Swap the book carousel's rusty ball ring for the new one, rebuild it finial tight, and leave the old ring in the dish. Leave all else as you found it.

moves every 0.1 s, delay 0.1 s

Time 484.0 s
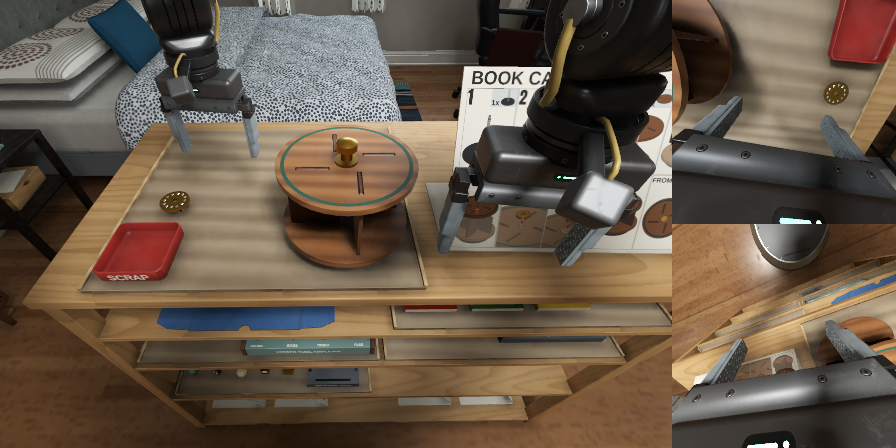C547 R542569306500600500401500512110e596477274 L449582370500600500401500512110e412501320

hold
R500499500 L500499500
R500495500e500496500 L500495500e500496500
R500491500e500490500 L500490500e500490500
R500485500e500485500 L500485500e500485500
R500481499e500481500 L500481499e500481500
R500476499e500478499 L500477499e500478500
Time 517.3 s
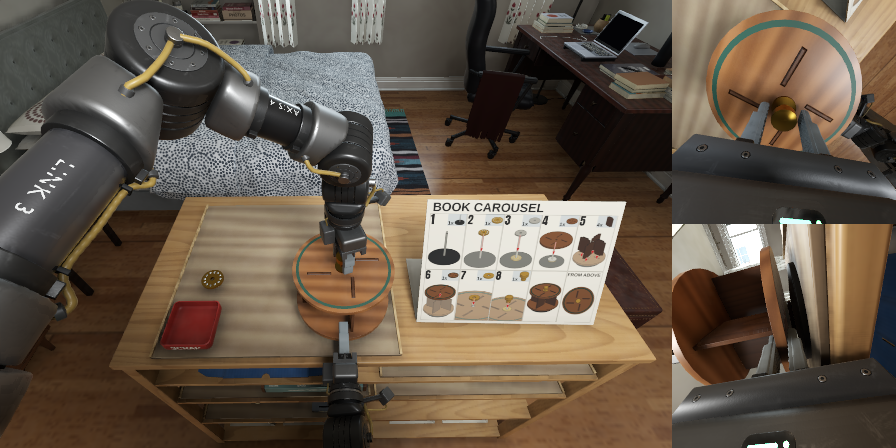C547 R502675337498501600500600499012e551648240 L502641356500600500521500402042e454536336

L500500500500567500500e499500500
L500499500500566500500e500500500
L500500500500561500460e499503501
L500499500500540500460
L500500499500518500460
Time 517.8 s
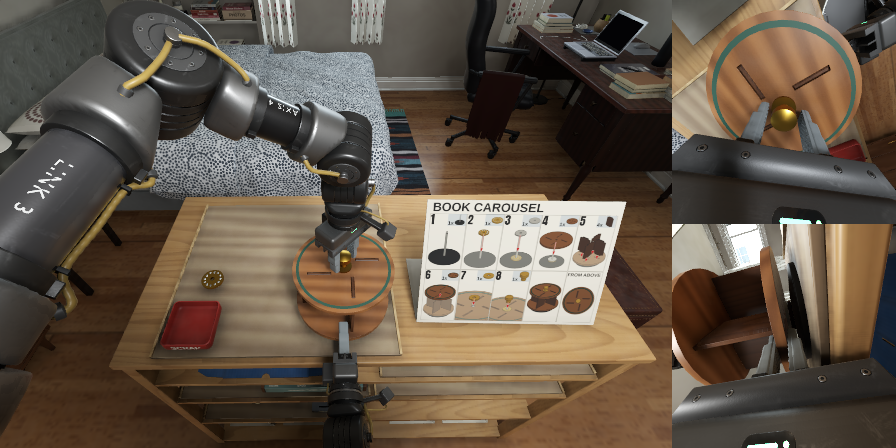C547 R502675337498501600500600499012e551648240 L502641356500600500432500427042e454536336

L500499499500504500466
L500499499500496500500
L500499499500477500500
L500499499500456500500
L500499499500441500500
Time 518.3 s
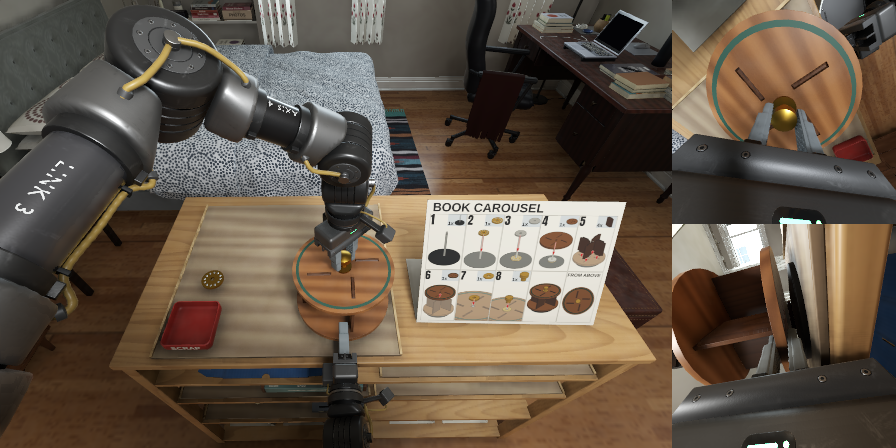C547 R502675337498501600500600499012e551648240 L502641356500600500433500426031e454537336

L500499499500435500500
L500499499500432500500
L500499499500431500500
L500499499500432500500
L500499500500432500500e495512502
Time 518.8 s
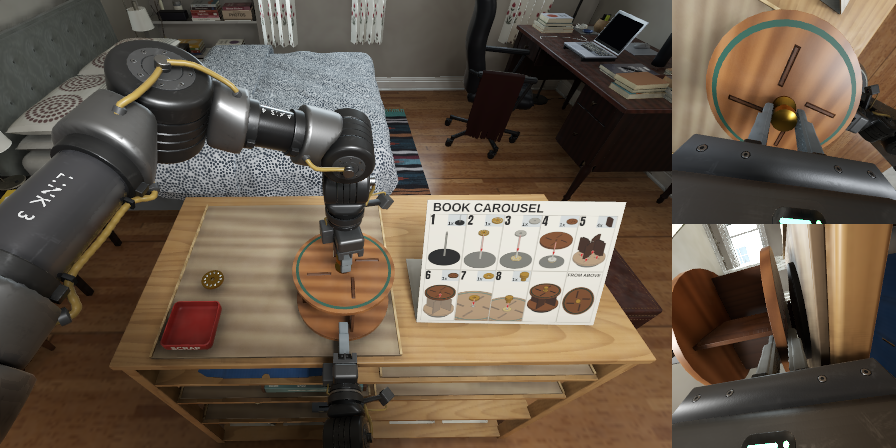C547 R502675337498501600500600499012e551648240 L502641356500600500533500406031e450545338

L500499500500432500500e497504501
L500499500500431500500e500501500
L500499500500431500500e500501500
L500499500500431500500e500499500
L500499500500432500500e500499500
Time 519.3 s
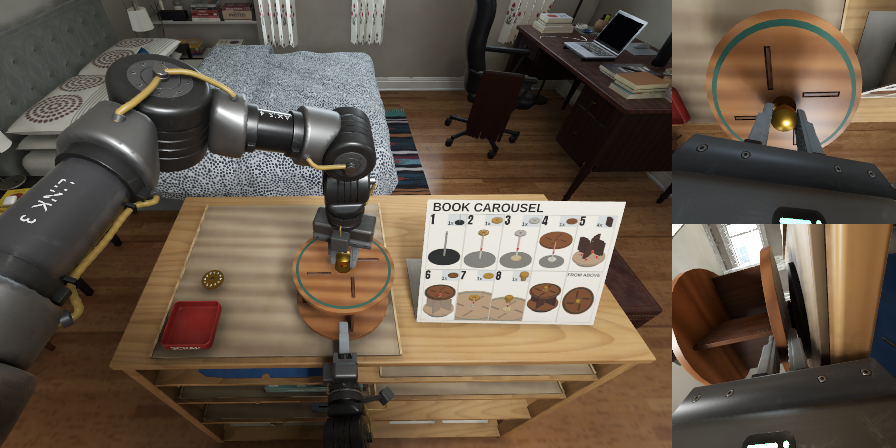C547 R502675337497501600500600499012e551648240 L502641356500600500599500488031e449548338

L500499500500432500500e500499500
L499499500500432500500e499498500
L499499500500432500500e499499500
L499499500500432500500e499497500
L499499500500431500500e500501500
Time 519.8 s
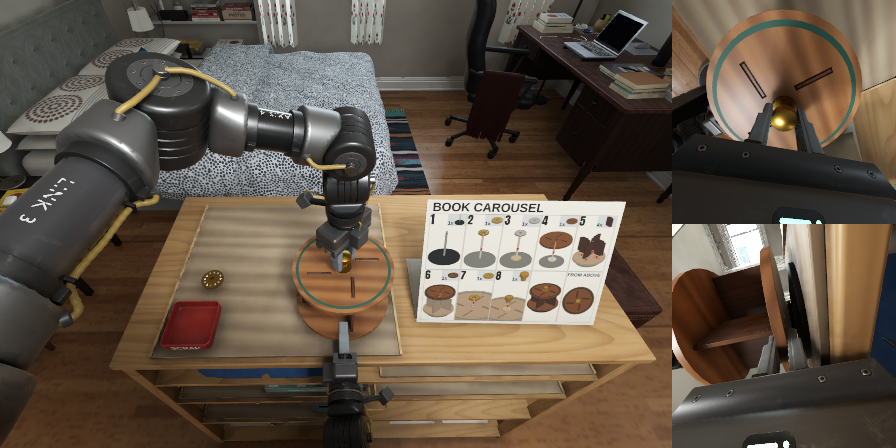C547 R502675337497501600500600499012e551648240 L502641356500600500555500584031e449547338

L499499500500431500500e500499500
L499499500500431500500e499501500
L499499499500432500500e499499500
L499499499500433500500e499499500
L499499499500435500500e500500500
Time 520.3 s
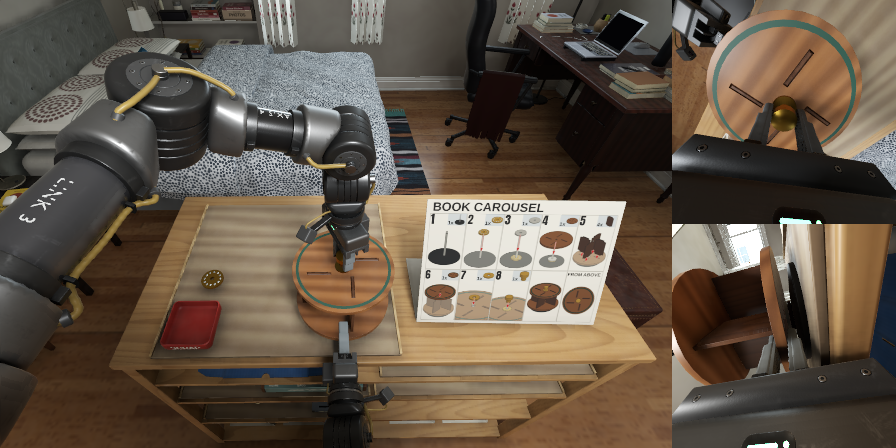C547 R502675337497501600500600499012e551648240 L502641356500600500448500585031e449548338

L499499499500440500500
L499497499500460500500
L500496499
hold
L500498499500500500500
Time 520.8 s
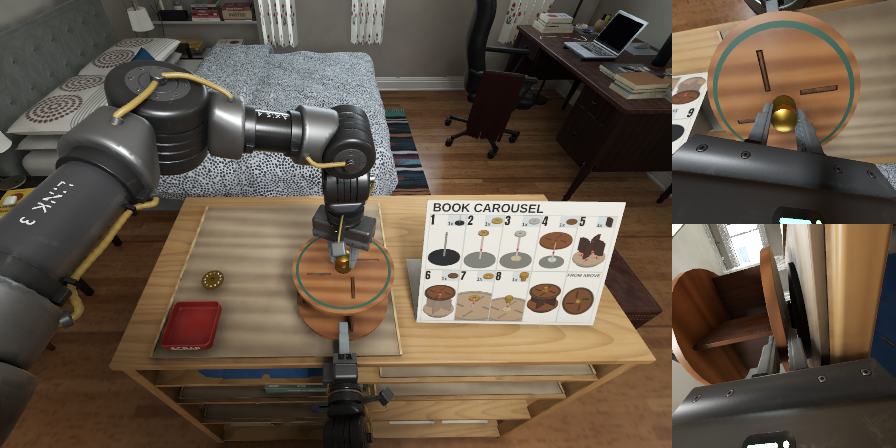C547 R502675337497501600500600499012e551648240 L502640356500600500406500534031e448550339

hold
hold
L500495499
L498490499500501500500
L491484496500507500500e490485500
L480484492500515500500e480477500
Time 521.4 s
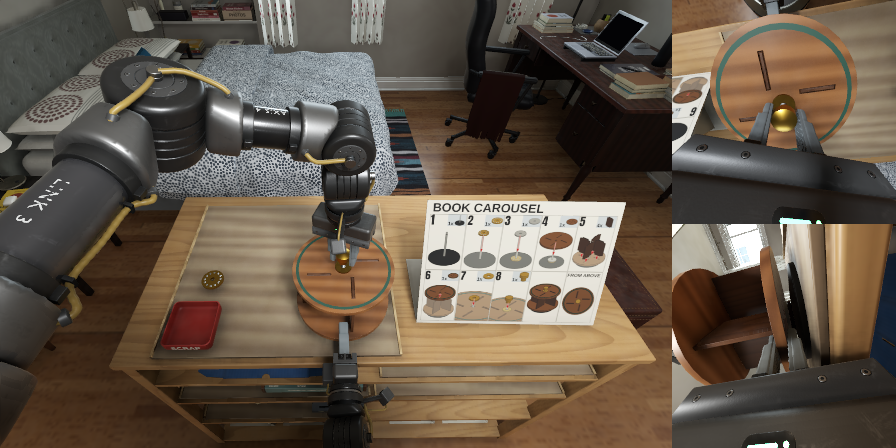C547 R502675337498501600500600499012e551648240 L502639356500600500406500534031e448548338

L464488486500526500500e468471499
L451494481500536500500
L442499477499542500500
L440503476499544500500
L442508477499546500500
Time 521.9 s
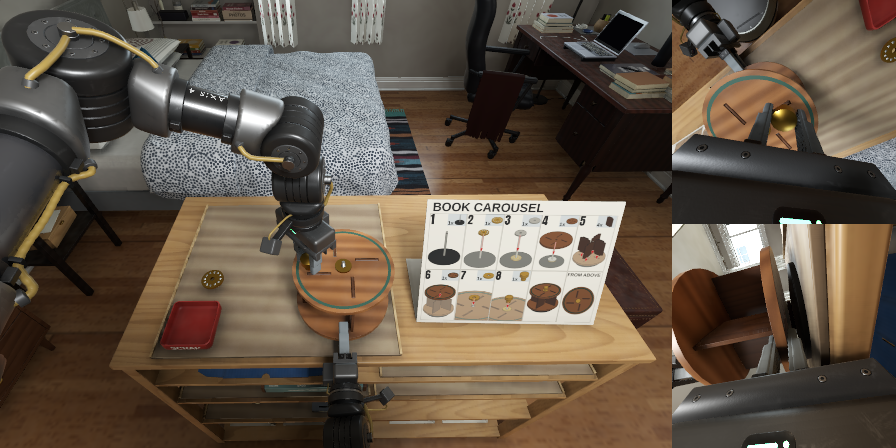C547 R502675337497501600500600499012e552648240 L482634348500600500436500577031e431538338

L445515478500548501500
R500497499 L451526480500551501500
R500495499 L458537483500553500500
R500489500502500500500 L465548486500555500500
R500481500504500500500 L473553489500555500500
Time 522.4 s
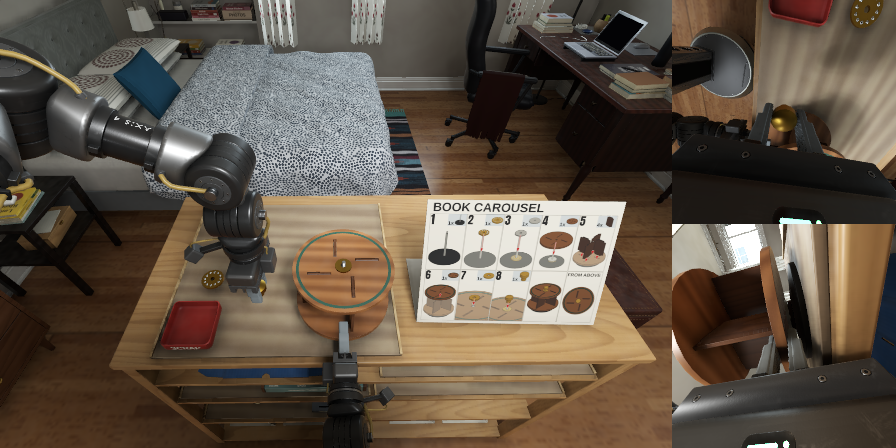C547 R502675337498502600500600498012e552648240 L460644339500600500504500600031e409542335

R500470500 L484558492500555500500e490547499
R501464500 L493558496501553500500e496553498
R501459500 L498554498501546500500e503548498
R500458500 L500545500501536500500e505537498
R500459499 L500534499501523500500e503529497
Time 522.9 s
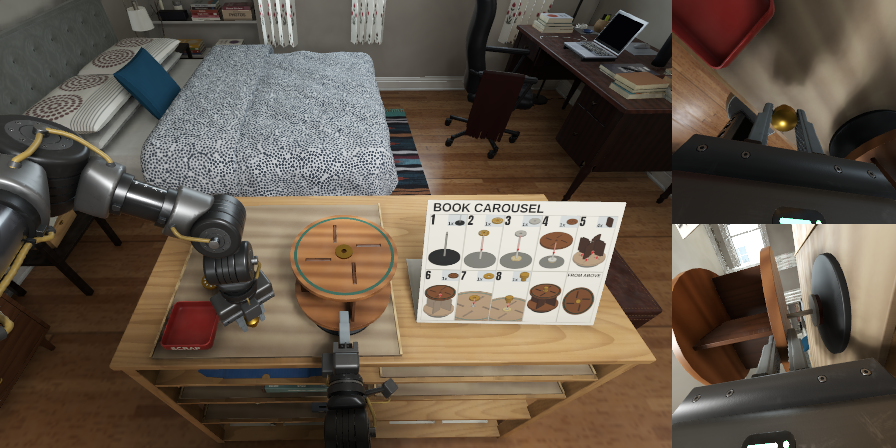C547 R502661337497501600500600499012e557649240 L452673336500600499582501557031e404564334

R500460499 L501521499501511500500e499523496
R500459499 L501511499e499514497
R500461499 L500507500500501500519e500506499
R500463499
R500466499
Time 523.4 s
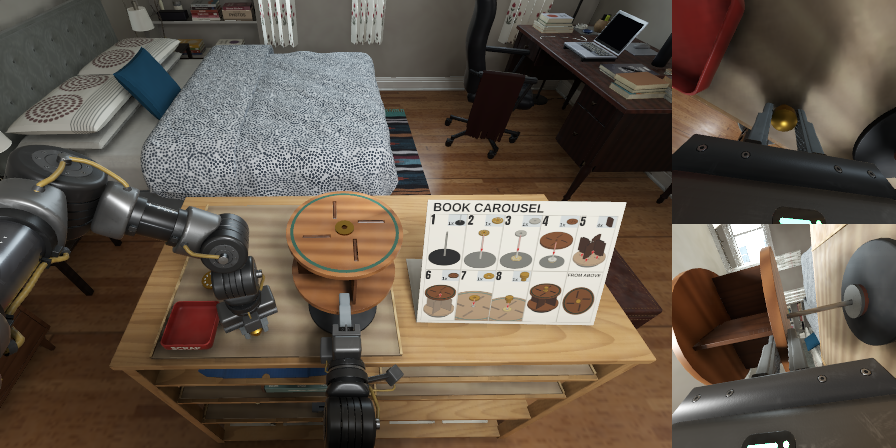C547 R502645337498501600500600499012e559648242 L452681336500600500590500544031e405573333

R500474499
R500483500
R500491500
hold
hold
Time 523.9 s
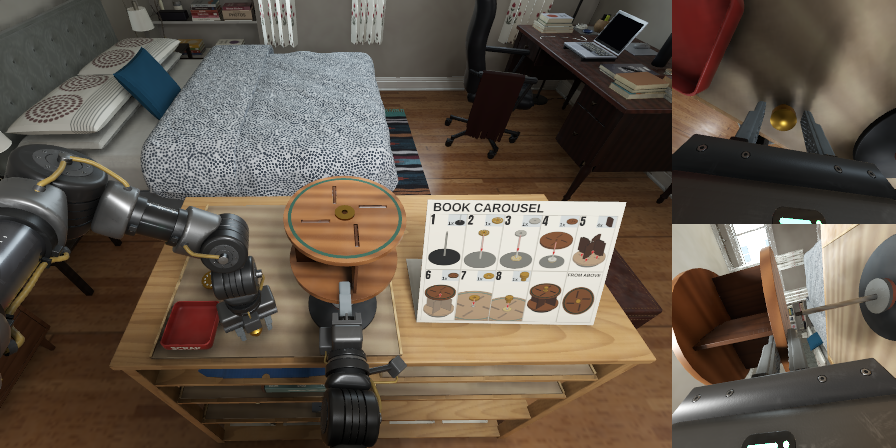C547 R502635337498500600500600500012e558648243 L452682336500600500590500544050e405573333

hold
hold
hold
L500499499
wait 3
R503498496503497500500
R506498492502494500500
R512498486502488500500
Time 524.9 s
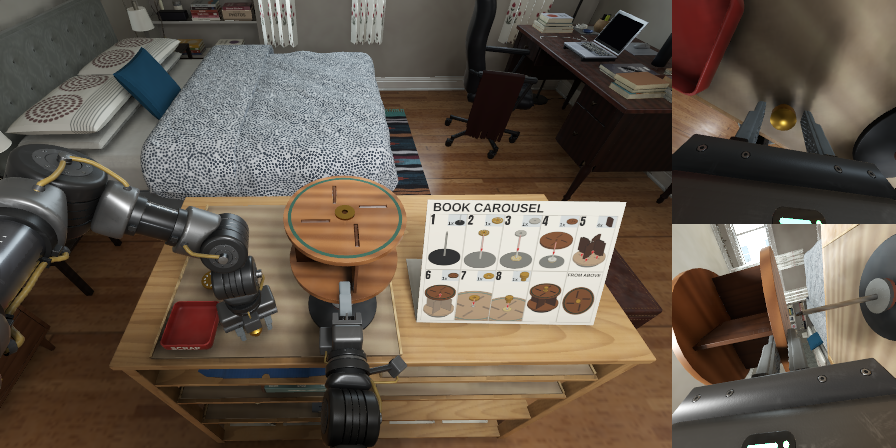C547 R502635337497500600500600500012e558648243 L452681336500600500590500544050e405573333

R518497481502483501500 L501498499
R524497476503477501500 L501494499
R526497473503474501500 L502487499
R528497472503473501500 L503477500502503500500
R528498472503473501500e597453512 L506470502504507501504
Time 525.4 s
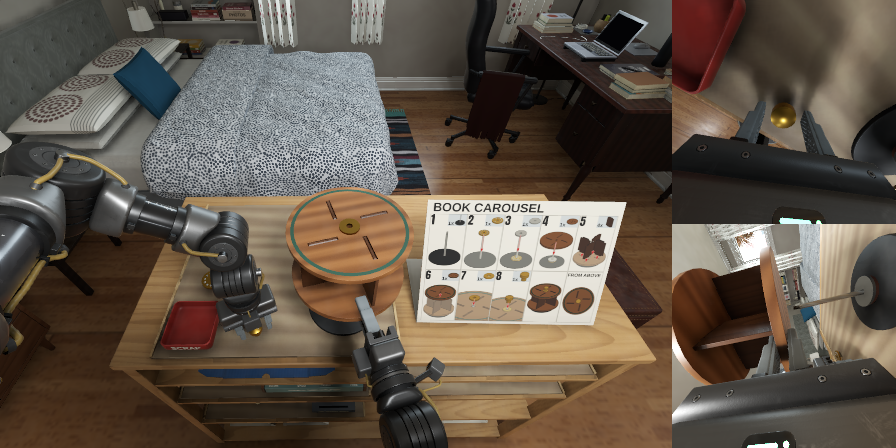C547 R509635329471501596500600499012e592644244 L453680336500600500590500544050e405571333

R530498471503473501500 L514471507510517503500
R532499469502474501500 L524478511515526505508
R535499467501477501500 L533485515520535504500
R538500466501480501500 L539487518523539502504e533494507
R539500468501485502500 L541489517524540499500
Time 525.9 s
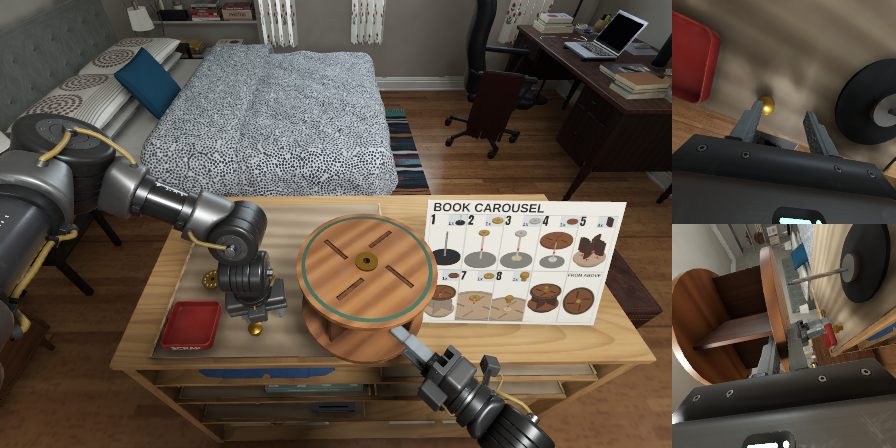C547 R525635313429501571501600499012e632619247 L461668340498598518599499514058e413564336

R539500470501489502500 L542489516524540496504
R535500475502493502500 L540489514522539492500
R531501480502496501500 L537489513520536490504e463515489
R524500487502498502500 L536490512518534488500e458520485
R517500492501499502500 L536489511516534487500
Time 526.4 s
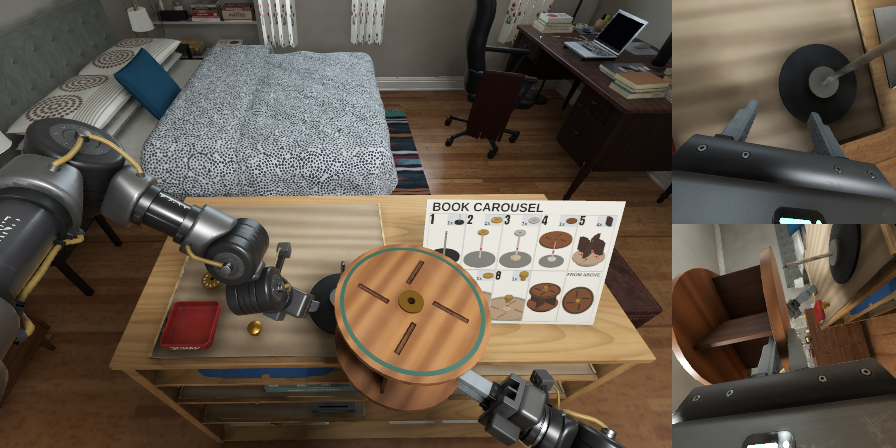C547 R542636301417501556500600500012e647600239 L480663348526585546588499452070e411566336

R510499496 L536490510515532486500e463531481
R505498498 L532495510512527486500e471535481
L525503508509521488500e484533485
R500497500502500503500 L515507506505512492503e495523491
L508508503502505496500
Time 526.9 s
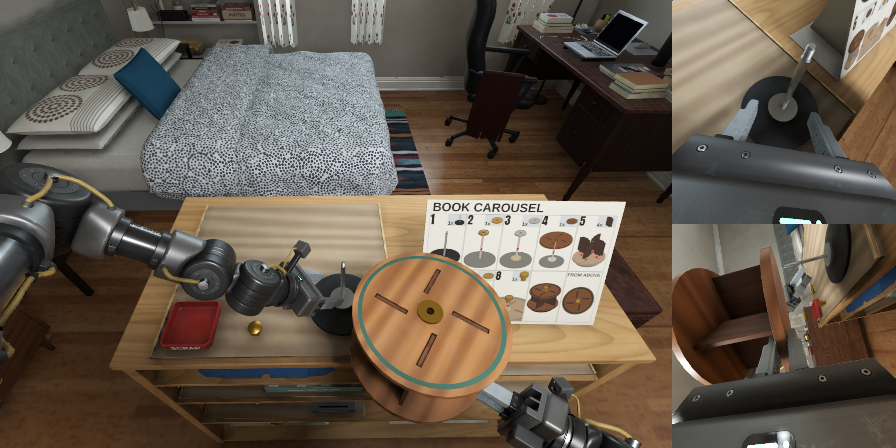C547 R547637298417501556501600499012e650596236 L495661352559569542558500419070e399579329

R500498500503500503500 L503505501
hold
L500500500
hold
hold
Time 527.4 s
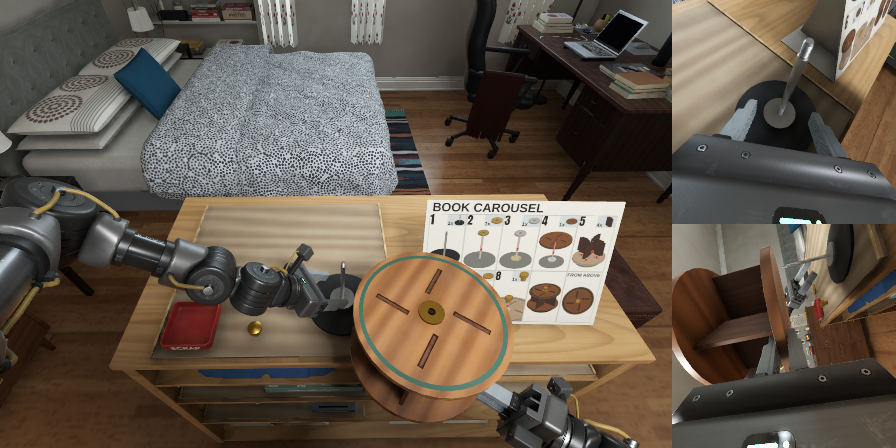C547 R547637298417499556499600500012e649597236 L498663353565565540552500415073e399582328

hold
R500497500502500503500 L502502501
L504506502
L507512504
L510518506
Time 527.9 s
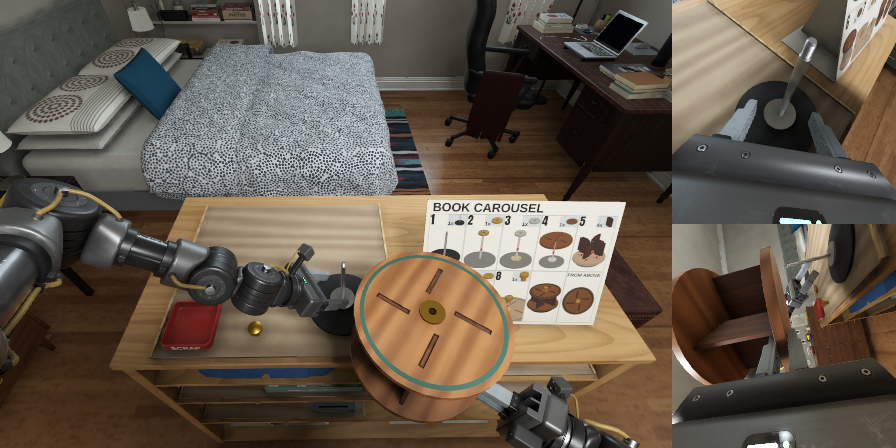C547 R547637298417498556499600501012e649597236 L499664354565564540552500415073e400583328

L511521507
L510520506
L506517504
L504513502
L501509500
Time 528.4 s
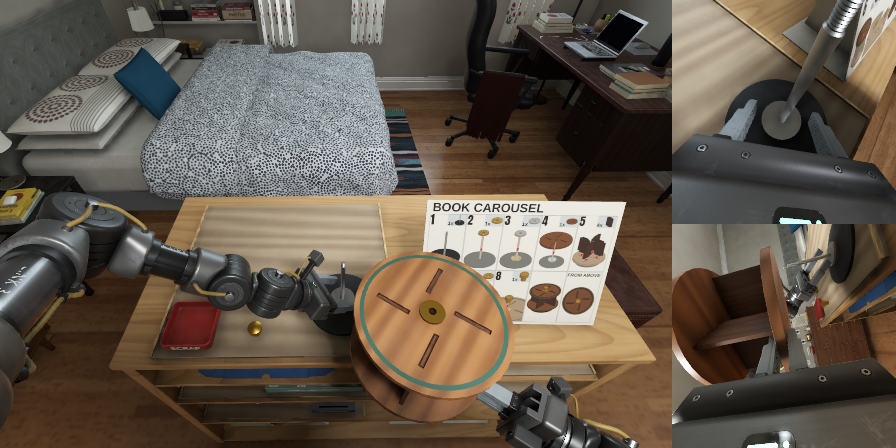C547 R547637298417499556499600501012e649597236 L503672356565565540552500415073e406590328

L500505499
hold
hold
L500500500
L500500500500500500460
L500500500500500500460
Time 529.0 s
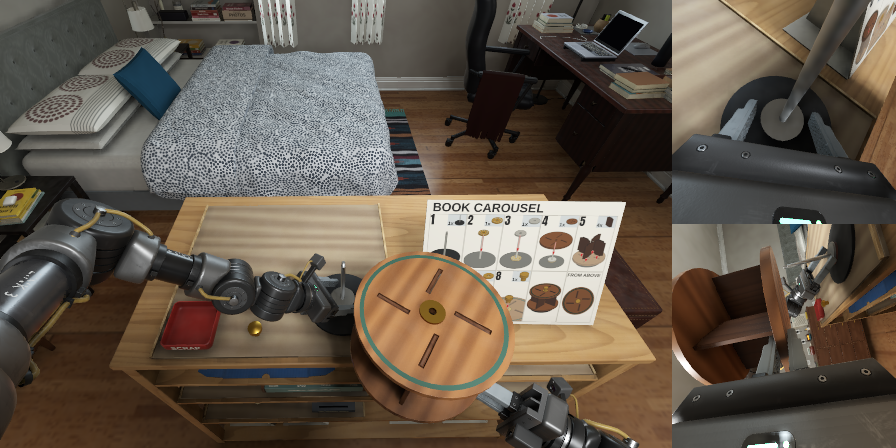C547 R547637298417499556499600501012e649597236 L504676357565564540552500415073e407592327

L500499499500500500460
L499499499500500500460
L499499499500500500490
L500500500500500500490
L500497500500500500490
L500494500
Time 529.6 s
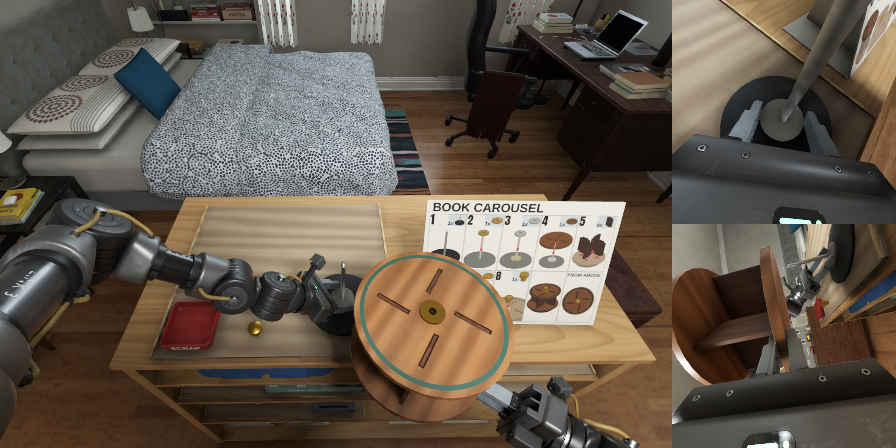C547 R547637298417499556499600501012e649597236 L504676357565565540552500415059e407592327

L500492500
hold
L499497499
hold
hold
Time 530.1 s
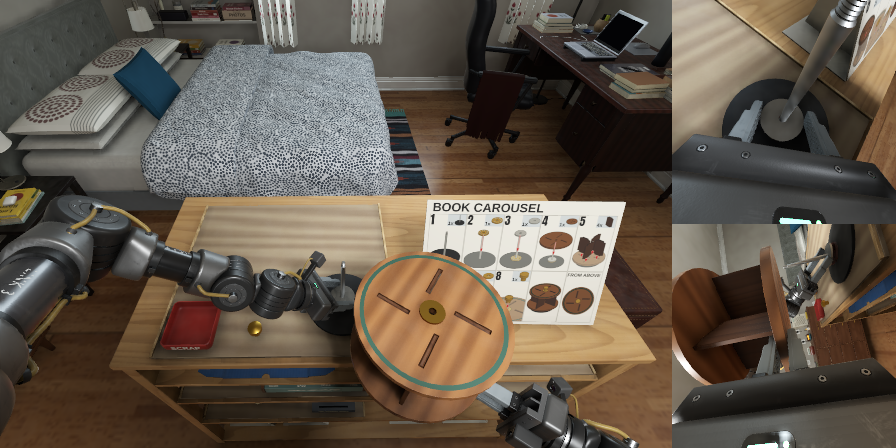C547 R547637298417499556499600501012e649597236 L504674357565565540552500415059e407590328

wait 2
L500492500
L500482500
L500465500e493473508
L499452499
L500442499
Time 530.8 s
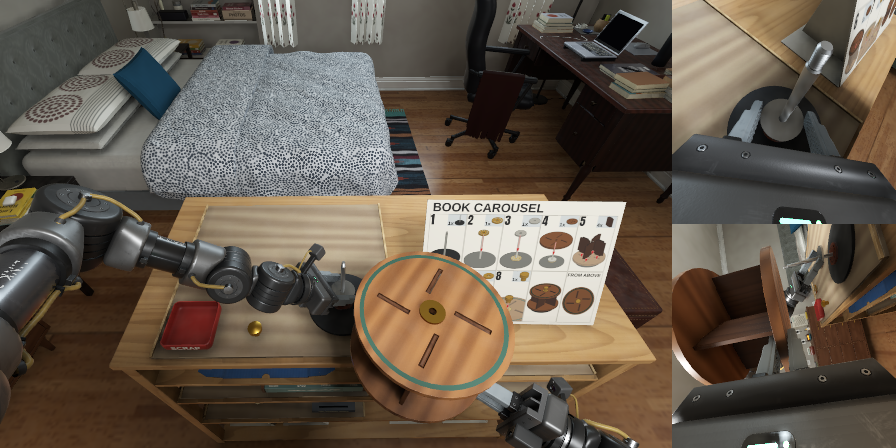C547 R547637298417499556499600501012e649597236 L504665357565564540552500415059e405586329

L500438500
L500438499e490454506
L498441500e493452505
L493451502
L486463505
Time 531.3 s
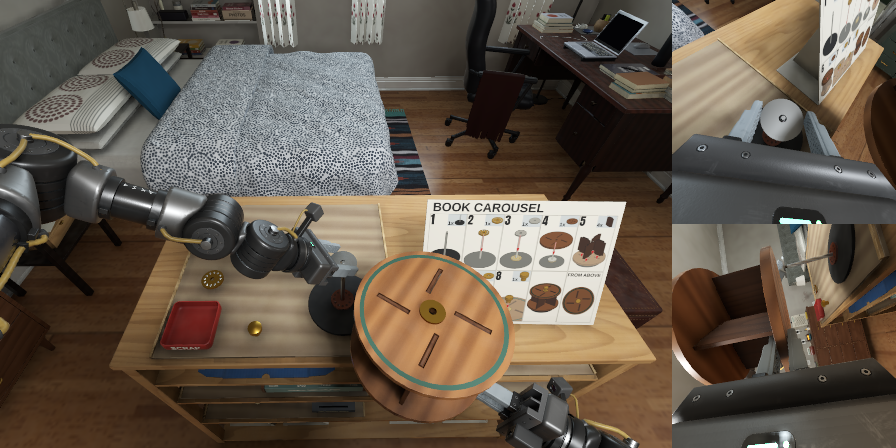C547 R547637298417499556499600501012e649597236 L503640357565564540552500415059e401565332

L470482510
L456501515500499500500
L448523518500495500500
L450536518501491500500e471525481
L455549516501487500500e480532484
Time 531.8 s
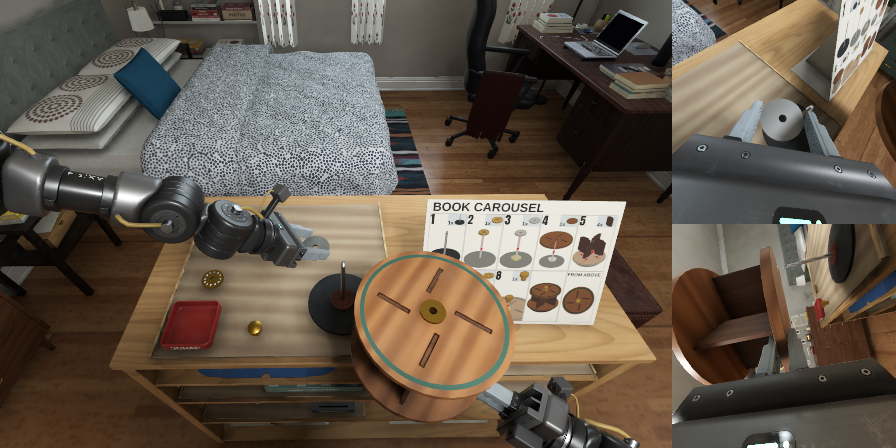C547 R547637298417499556499600501012e650597236 L486636363564565542555500417059e388559326

L461555514501485500500e487536486
L468560511500486500500e496541489
L475562508500489500500e503543491
L484561505500493500500e510542494
L492558502e515540496
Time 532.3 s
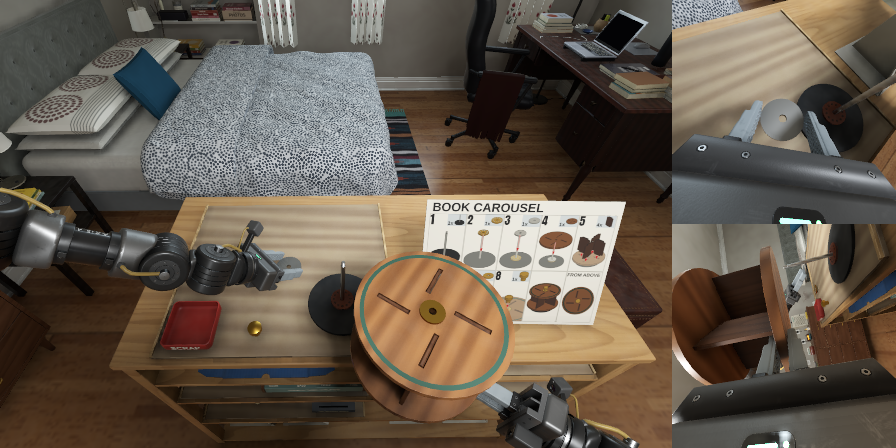C547 R547637298417499556499600501012e649597236 L471660369554565553570500429059e382577320

L498546500e515532497
L501534498e513524498
L502518499
L501510499500500500513
L500503500
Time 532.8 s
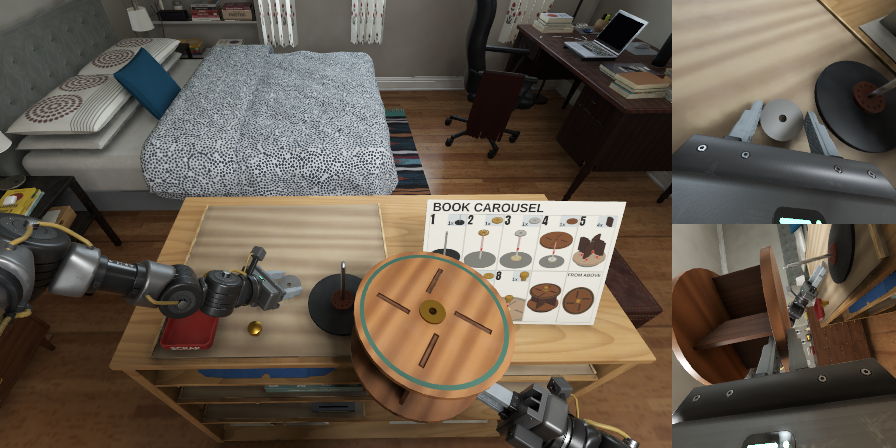C547 R547637298417499556499600501012e649597236 L469680369553565555572500431059e388590319

hold
hold
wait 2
L500494499
L501488498
L505478496501501500500
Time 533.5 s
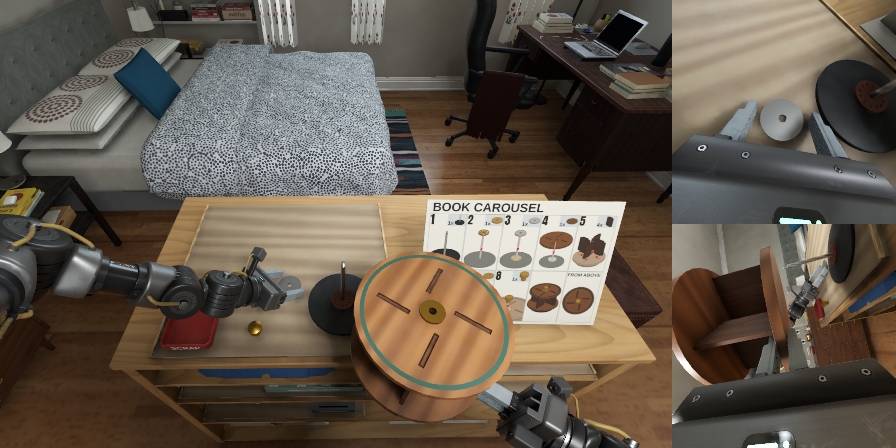C547 R547637298417499556499600501012e649597236 L469681369553565555572500431072e389591319

L512472492500503500500
L527469483500507500500
L539471475500511500500e510485512
L549474469500514500500e518488515
L550477470500514500500e522490516
